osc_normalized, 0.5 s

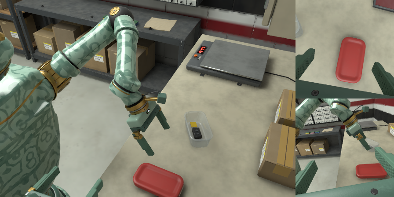R 417 -63 1179, -7 99 -15, 99 9 10, 110. L 499 220 1068, 52 0 -86, -1 -100 -1, 110. Camera 723 -300 1715, -34 68 -65, 90 44 -1

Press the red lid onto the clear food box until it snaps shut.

[0.000, 0.001, 0.000, 0.000, 0.000, 0.000, -1.00, 0.076, -0.228, -0.493, 0.008, 0.305, 0.027, -1.00]
